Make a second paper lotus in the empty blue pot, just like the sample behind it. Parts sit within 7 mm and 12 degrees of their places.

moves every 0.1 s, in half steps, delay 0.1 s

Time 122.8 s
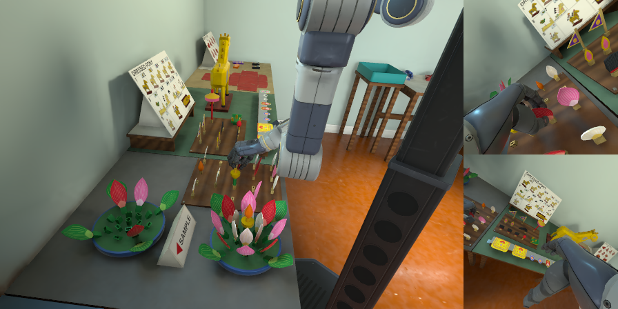C532 R598550529500600500405500532096t515488623i521606624m504606625r487607622l472604602e560481492 L514637452475597503596526491007t515464625i523441625m506442625r490459566l479461559e542576372

Lt500495500i500504500m500505500
Lt500498500i500504500m500505500
Lt500500499i500504500m500500499
Li500505500m500499499
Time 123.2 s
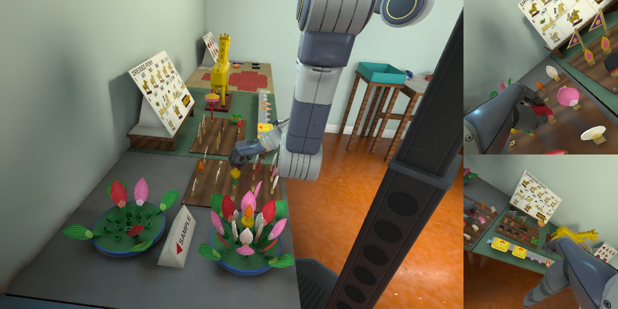C532 R598550529500600500405500532096t515488623i521606624m504606625r487607622l472604602e560481492 L514637452475597503596526491002t515463625i524445626m507446626r490459566l479461559e542576372

Lt500493498i500500499m500503499r500500499
Lr500500498l500500498
Lr500500497
Li499502500m499503499l500500498
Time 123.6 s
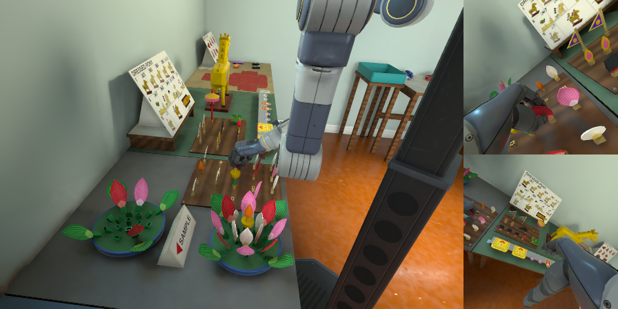C532 R598550529500600500405500532096t515488623i521606624m504606625r487607622l472604602e560481492 L514637452475597503596526491001t515461625i524445625m507446626r490459564l479461558e542576372

hold
L501496497
L501490497
L499478498
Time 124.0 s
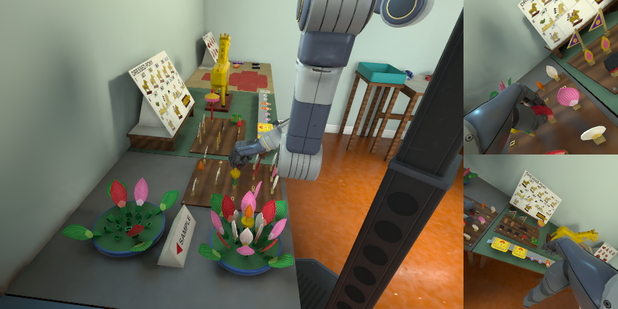C532 R598550529500600500405500532096t515488623i521606624m504606625r487607622l472604602e560481492 L514636452475597503596526491001t515461625i523445626m506446626r490459563l478461557e542576372

L499462498
L487446493501498497500
L467436486499494494500
L442434476500490491500
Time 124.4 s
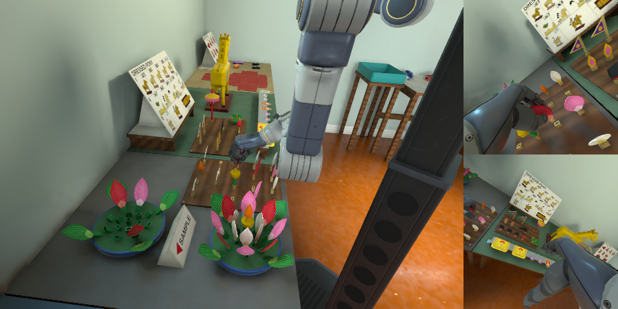C532 R598550529500600500405500532096t515488623i521606624m504606625r487607622l472604602e560481492 L512627451476597503597524492001t515461625i523445626m506446626r490459563l478461557e542576369

L420438468501486488500
L406448459500484487500
L398462452499482485500
L396474449500482484500
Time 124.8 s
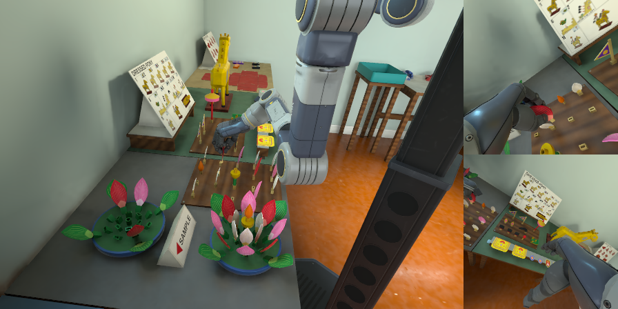C532 R597550529500600500405500532096t515488623i521606624m504606625r487607622l472604602e560481492 L495614444486599500599514503001t515461625i523445626m506446626r490459563l478461557e543576367

L396480444503482485500
L398480441501482486500
L401480437501482486500
L403482432504482486500
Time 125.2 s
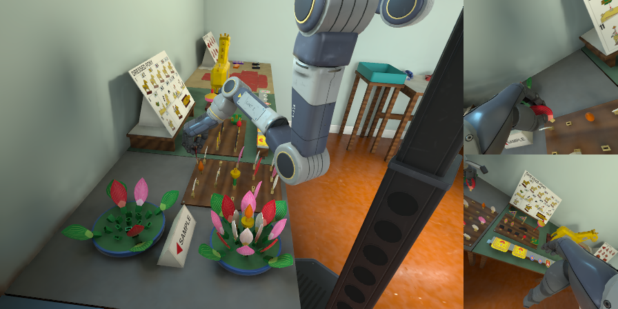C532 R597550529500600500405500532096t515488623i521606624m504606625r487607622l472604602e560481492 L469609430500600500598500518001t515461625i523445626m506446626r490459563l478461557e543576373

L405484428504482486500e482494555
L408484424502484487500
L412484424504484486500
L414488419504484486500
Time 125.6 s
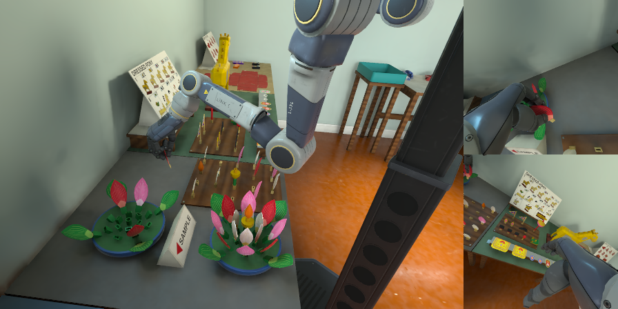C532 R597550529500600500405500532096t515488623i521606624m504606625r487607622l472604602e560481492 L451606416510599504595490529001t515461625i523445626m506446626r490459563l478461557e536574386

L418498414505484488500
L424514413505484488500
L429528413505484488500
L432538410503484489500
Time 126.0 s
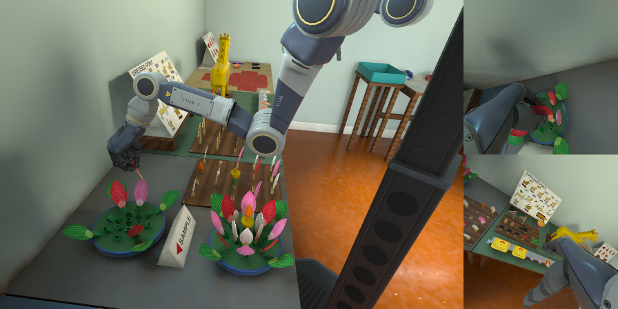C532 R597550529500600500405500532096t515488623i521606624m504606625r487607622l472604602e560481492 L434608398520598510589478540001t515461625i523445626m506446626r490459563l478461557e521569393

L437542407504484491500
L445544409506486490500
L451546413506486490500
L462546429503488494500
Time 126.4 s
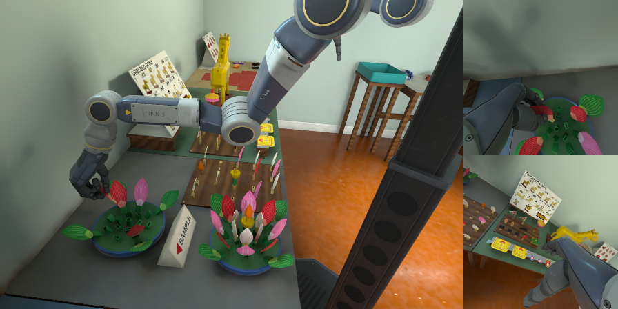C532 R597550529500600500405500532096t515488623i521606624m504606625r487607622l472604602e560481492 L420617379527595517582468548001t515461625i523445626m506446626r490459563l478461557e504562391

L478544455503492496500
L491536478
L499522494
L503512501
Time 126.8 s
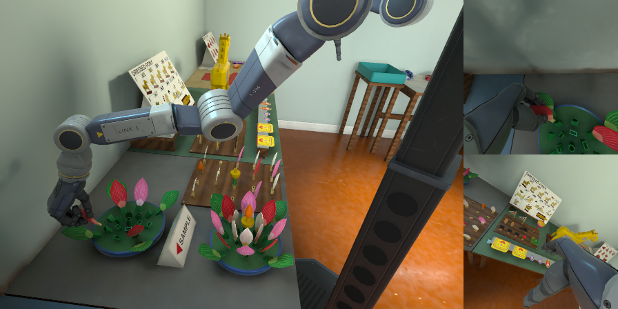C532 R597550528500600500405500532096t515488623i521606624m504606625r487607622l472604602e560481492 L415626370529593520578464551001t515461625i523445626m506446626r490459563l478461557e498559387

hold
hold
hold
hold
hold
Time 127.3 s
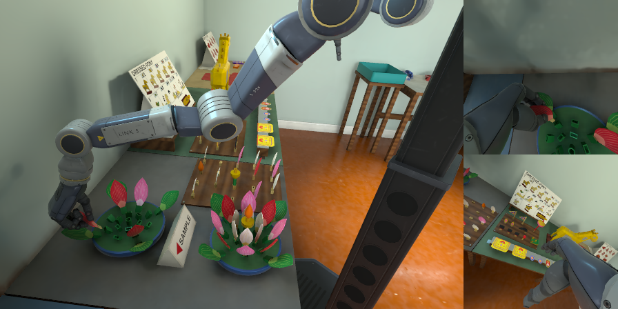C532 R597550528500600500405500532096t515488623i521606624m504606625r487607622l472604602e560481492 L415627370529594520578465552001t515461625i523445626m506446626r490459563l478461557e498559387

L504498500
hold
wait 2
L505500502502506504500
L511504503504510507500
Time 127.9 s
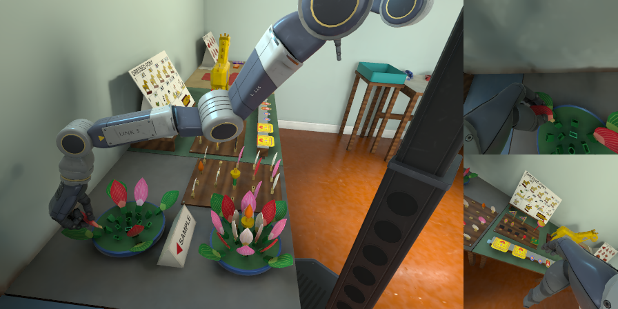C532 R597550528500600500405500532096t515488623i521606624m504606625r487607622l472604602e560481492 L416627370528594520579465551001t515461625i523445626m506446626r490459563l478461557e499560387

L512506505503508505500
L509506504
L506506503
L506508503
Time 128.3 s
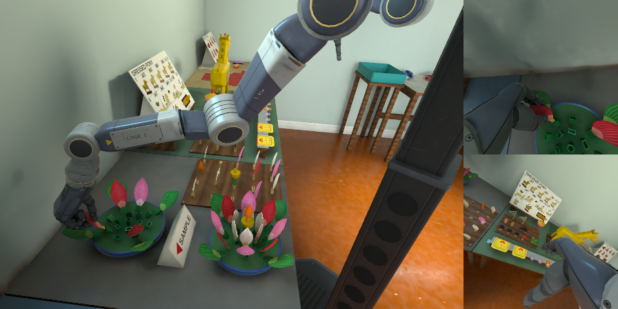C532 R597550528500600500405500532096t515488623i521606624m504606625r487607622l472604602e560481492 L417629371527594520582467547001t515461625i523445626m506446626r490459563l478461557e502562387

L507512505
L509512504
L508510502
L505508502501500502500
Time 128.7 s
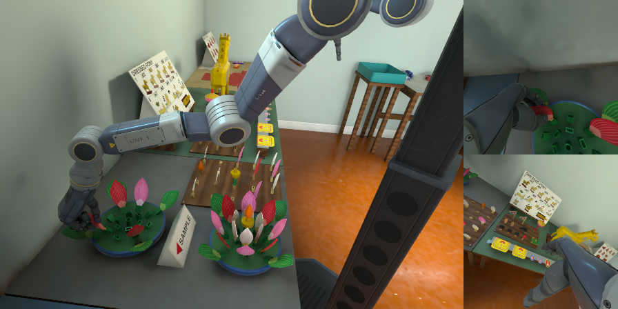C532 R597550528500600500405500532096t515488623i521606624m504606625r487607622l472604602e560481492 L419632372527594520582467547000t515461625i523445626m506446626r490459563l478461557e503563387

hold
L504500500
hold
hold
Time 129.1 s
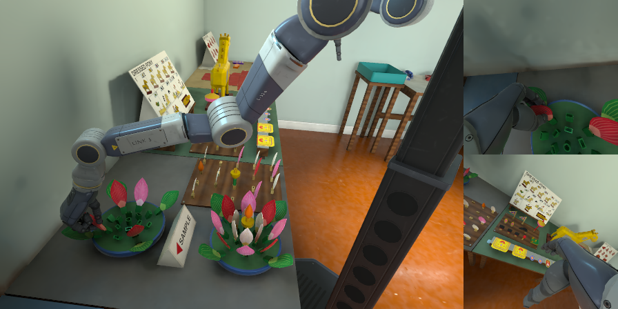C532 R597550528500600500405500532096t515488623i521606624m504606625r487607622l472604602e560481492 L419632373526594521582467547000t515461625i523445626m506446626r490459563l478461557e504563387

Lt500497499i500502499r500500499l500500499
Lt500499500i500501500m500501500
Lt500501500i500499500m500499500r500500501l500500501
Lt500502500i500498500m500498500r500500501l500500501
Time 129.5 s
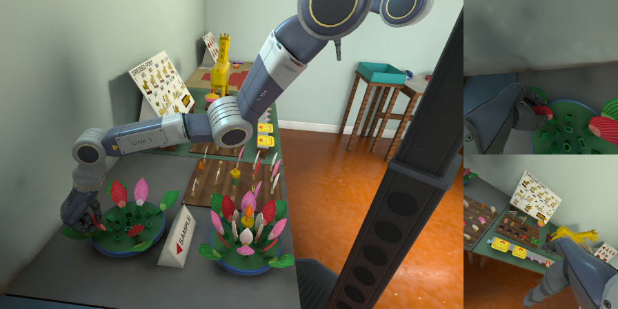C532 R597550528500600500405500532096t515488623i521606624m504606625r487607622l472604602e560481492 L419632373526594521582467547002t515462625i524445626m506446626r490460563l478461557e504563387

Lt500503500i500496500m500496500
Lt500504500i500495500m500495500
Lt500507500i500493500m500492500r500500501l501500501
Lr500500502
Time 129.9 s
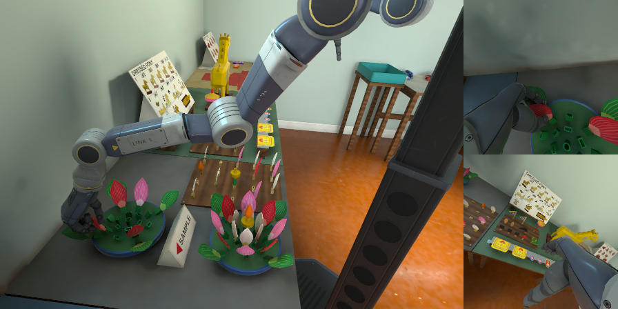C532 R597550528500600500405500532096t515488623i521606624m504606625r487607622l472604602e560481492 L419632373526594521582467547010t515465625i524440626m506441626r490460563l478461557e504563387

Ll501500501
Ll500500501
Lr500500501l500500501
hold
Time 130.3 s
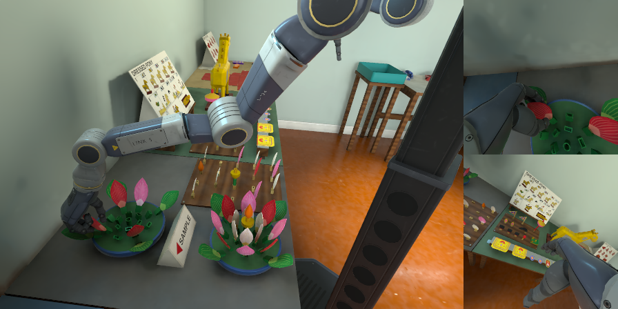C532 R597550528500600500405500532096t515488623i521606624m504606625r487607622l472604602e560481492 L419632373526594520582467547019t515470625i524436626m506436626r490460565l478461559e504563387

hold
L498490496
L494480494
L488464490
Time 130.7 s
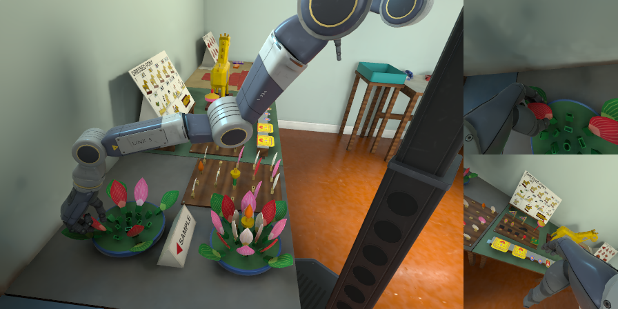C532 R597550528500600500405500532096t515488623i521606624m504606625r487607622l472604602e560481492 L418630372526594520582467547019t515470625i524436626m506436626r490460566l478461559e503563387

L484452488
L484442488
L489438497
L503446523497502504500e506496524
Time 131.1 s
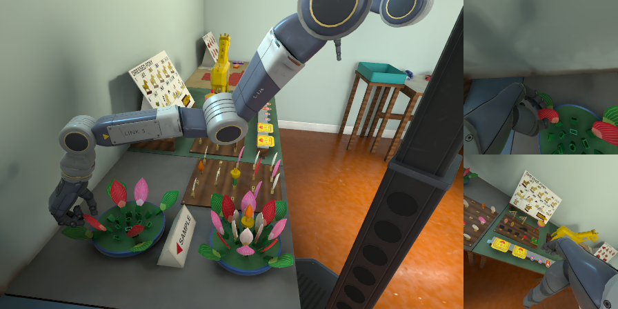C532 R597550528500600500405500532096t515488623i521606624m504606625r487607622l472604602e560481492 L415619370526594520582467547019t515470625i524436626m506436626r490460566l478461559e500560388

L522460554496502505500
L544478583495502507500
L560492600494504510500
L571498600494506510500
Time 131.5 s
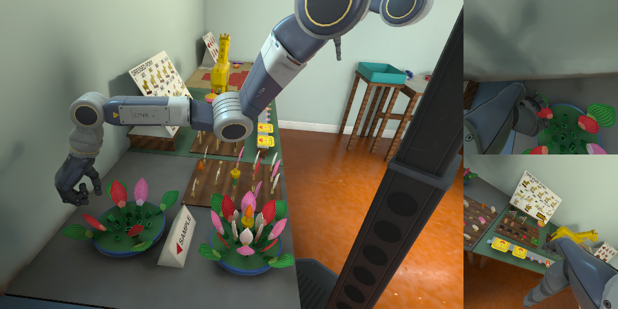C532 R597550528500600500405500532096t515488623i521606624m504606625r487607622l472604602e560481492 L421613384522596517584473546019t515470625i524436626m506436626r490460566l478461559e513565394

L577500595496506509500
L585500588496506509500
L592500583494508510500
L598502575494508510500
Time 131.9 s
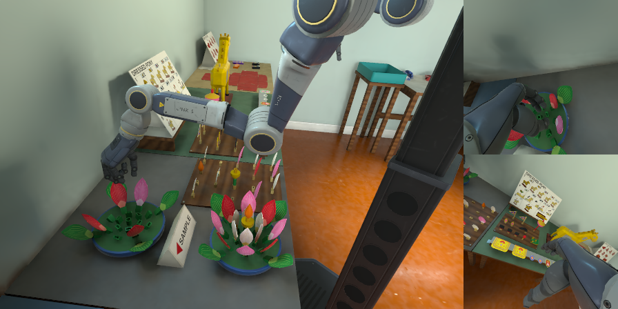C532 R597550529500600500405500532096t515488623i521606624m504606625r487607622l472604602e560481492 L441613407513599510589484543019t515470625i524436626m506436626r490460566l478461559e532572389

L603502565494508510500
L609502555494510510500
L614502548496512509500
L616504540497512511500
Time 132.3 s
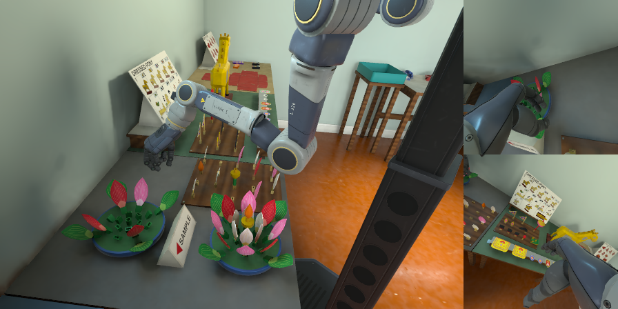C532 R597550529500600500405500532096t515488623i521606624m504606625r487607622l472604602e560481492 L461614418506600505592493537019t515470625i524436626m506436626r490460566l478461559e544576373

L619504532495512512500
L622504521495514512500
L624504511495516512500
L625504501493518513500
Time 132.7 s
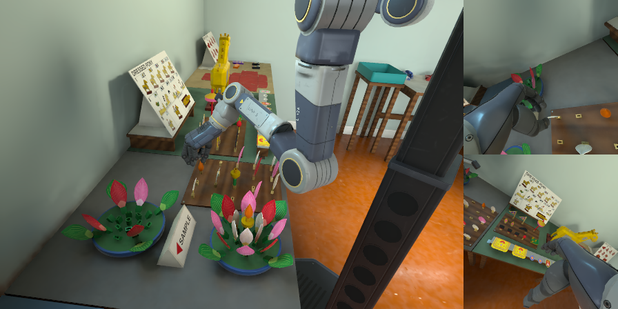C532 R597550529500600500405500532096t515488623i521606624m504606625r487607622l472604602e560481492 L487614425496600502596503528019t515470625i524436626m506436626r490460566l478461559e544574356

L625504492494520514500
L624504482495522516500
L621506472496526518500
L610514464497530520500e461492478
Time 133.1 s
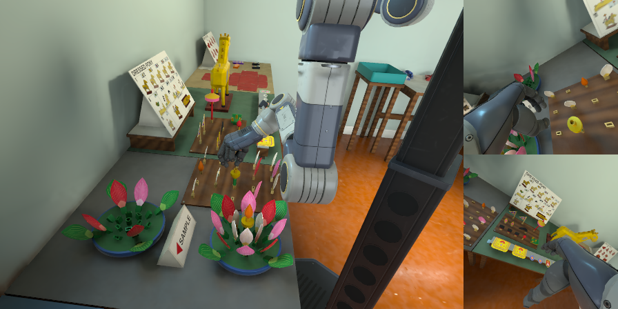C532 R598550529500600500405500532096t515488623i521606624m504606625r487607622l472604602e560481492 L517615422481598500598519509019t515470625i524436626m506436626r490460566l478461559e538572346

L596524463497530520500
L564540471498522513500
L529556482498514505500
L504562491497506499500
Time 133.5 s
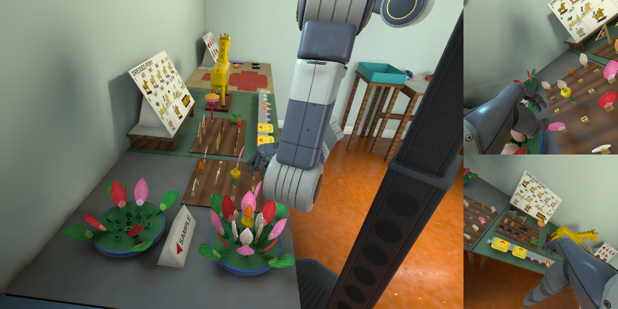C532 R598550529500600500405500532096t515488623i521606624m504606625r487607622l472604602e559481492 L531621416472596503596529493019t515470625i524436626m506436626r490460566l478461559e533571345

L490560498499502494500
L485554501
L488544499500500496500
L493530499
